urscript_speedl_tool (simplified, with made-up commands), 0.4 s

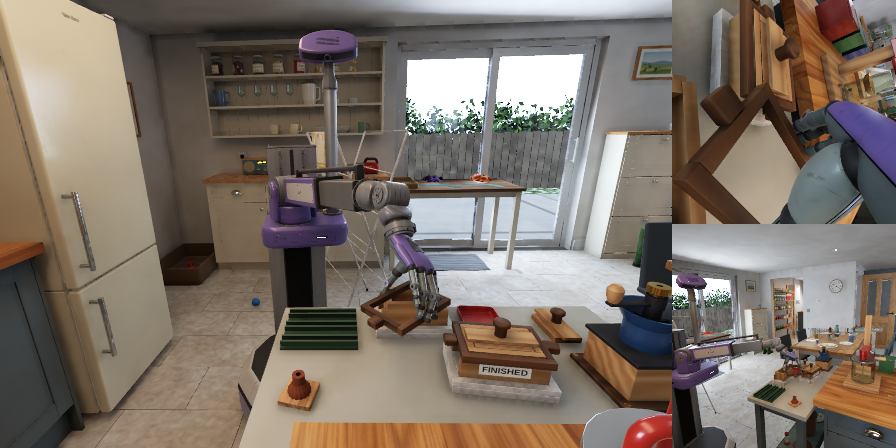R 136 343 594, -31 93 -21, 62 3 -78, 93, tips 15 -13 121, 21 109 117, 4 107 122, -12 101 119, -29 99 100. Base. Camera 458, -1 28 96, 100 2 0

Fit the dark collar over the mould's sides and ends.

speedl(in_tool([0.061, -0.055, -0.055, 0.28, 0.04, 0.63]), a=5)
rq_move(5)
set_thumb([0.000, 0.000, 0.000])
set_index([0.000, 0.000, 0.000])
set_middle([0.000, 0.000, 0.000])
set_ring([0.000, 0.000, 0.000])
set_little([0.000, 0.000, 0.000])
set_base([0.000, 0.000, 0.000])
